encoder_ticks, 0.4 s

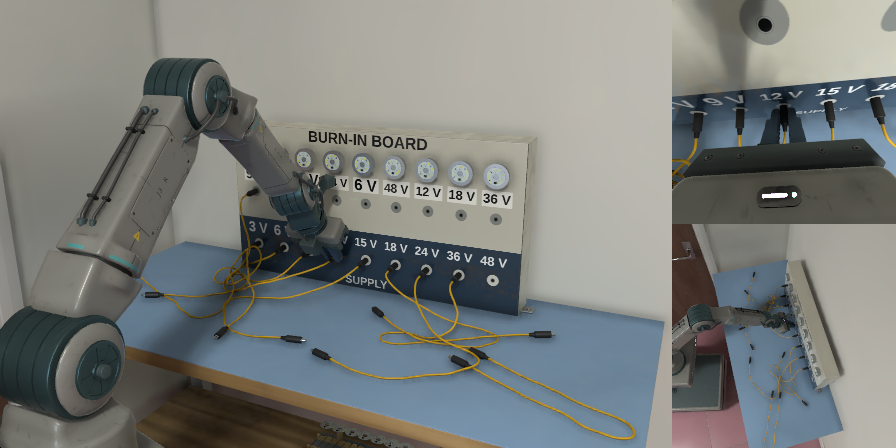R joints -16 40 0 92 -20 6 22, 742 189 74, 66 16 -74, 23 -97 -1, 11. Torso joints 429. Base. Camera -253 -696 545, 72 63 -29, 66 -75 -2
1869,2501,2053,3100,1818,2111,2303,11,429,0,0,2048

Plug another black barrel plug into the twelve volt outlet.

1867,2499,2050,3104,1818,2108,2304,26,429,0,0,2048
